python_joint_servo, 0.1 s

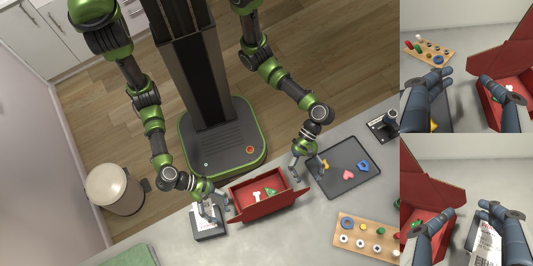R joints 0 -1 98 60 -72 41, 601 -93 983, 77 29 -57, 35 -94 0, 43, tips 0 -30 146, 12 30 147, -12 30 147. L joints 22 -3 100 63 -84 35, 578 247 983, 80 -18 -57, -21 -98 0, 48, tips 0 33 146, 12 -33 147, -12 -32 147. Torso joints 742. Base. Camera 905 1 2394, -41 -5 -91, 28 94 -17
right.servo_j([0.007, -0.023, 1.711, 1.048, -1.259, 0.720])
right.gripper.move(0.043)
right.move_thumb(0.000, -0.030, 0.146)
right.move_index(0.012, 0.030, 0.147)
right.move_middle(-0.012, 0.030, 0.147)
left.servo_j([0.384, -0.060, 1.750, 1.099, -1.467, 0.608])
left.gripper.move(0.048)
left.move_thumb(0.000, 0.033, 0.146)
left.move_index(0.012, -0.033, 0.147)
left.move_middle(-0.012, -0.032, 0.147)
torso.move(0.742)
base.move(0.000, 0.000, 0.000)

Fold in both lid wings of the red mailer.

right.servo_j([0.049, 0.117, 1.549, 1.102, -1.464, 0.584])
right.gripper.move(0.042)
right.move_index(0.012, 0.029, 0.147)
right.move_middle(-0.012, 0.029, 0.147)
left.servo_j([0.393, 0.086, 1.588, 1.124, -1.645, 0.502])
left.gripper.move(0.040)
left.move_thumb(0.000, 0.026, 0.145)
left.move_index(0.012, -0.027, 0.146)
left.move_middle(-0.012, -0.027, 0.146)
